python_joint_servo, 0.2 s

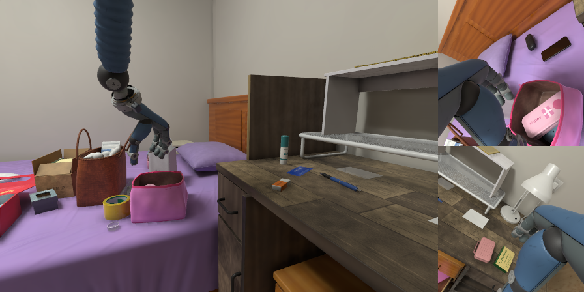R joints 138 2 51 112 87 50 -73, 597 65 1029, 0 0 -100, 100 0 0, 154, tips 26 -17 196, 37 167 199, 7 168 200, -22 168 194. L joints 112 33 -46 91 -37 28 35, 435 962 761, -17 28 -94, -82 -57 -2, 92, tips 27 -16 198, 37 -134 200, 7 -134 199, -22 -134 194. Torso joints 246. Camera 403 134 941, 36 92 -18, 93 -36 -1
right.servo_j([2.416, 0.034, 0.887, 1.952, 1.510, 0.871, -1.271])
right.gripper.move(0.154)
right.move_thumb(0.026, -0.017, 0.196)
right.move_index(0.037, 0.167, 0.199)
right.move_middle(0.007, 0.168, 0.200)
right.move_ring(-0.022, 0.168, 0.194)
left.servo_j([1.946, 0.569, -0.809, 1.583, -0.650, 0.489, 0.615])
left.gripper.move(0.092)
left.move_thumb(0.027, -0.016, 0.198)
left.move_index(0.037, -0.134, 0.200)
left.move_middle(0.007, -0.134, 0.199)
left.move_ring(-0.022, -0.134, 0.194)
torso.move(0.246)

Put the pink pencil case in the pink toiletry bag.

right.servo_j([2.416, 0.033, 0.886, 1.953, 1.506, 0.870, -1.267])
left.servo_j([2.014, 0.565, -0.829, 1.620, -0.702, 0.459, 0.623])
left.move_ring(-0.022, -0.135, 0.194)
